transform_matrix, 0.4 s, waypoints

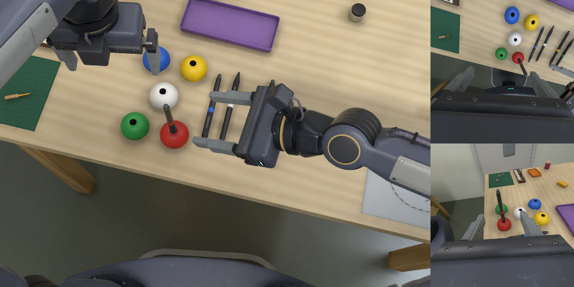R 380 -7 944, 23 87 -43, 97 -26 0, 70. L 424 135 1029, 0 0 -100, 0 -100 0, 110. Camera 115 -29 1635, 31 2 -95, 6 -100 0
right matrix: 0.113 0.966 0.233 0.380 0.412 -0.259 0.873 -0.007 0.904 -0.003 -0.427 0.944; gripper: 0.070
left matrix: 1.000 -0.001 -0.002 0.424 -0.001 -1.000 0.000 0.135 -0.002 0.000 -1.000 1.029; gripper: 0.110

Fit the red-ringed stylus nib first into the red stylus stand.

right matrix: 0.110 0.964 0.243 0.379 0.407 -0.266 0.874 -0.012 0.907 0.002 -0.422 0.959
left matrix: 1.000 -0.001 -0.001 0.425 -0.001 -1.000 0.000 0.135 -0.001 0.000 -1.000 1.029
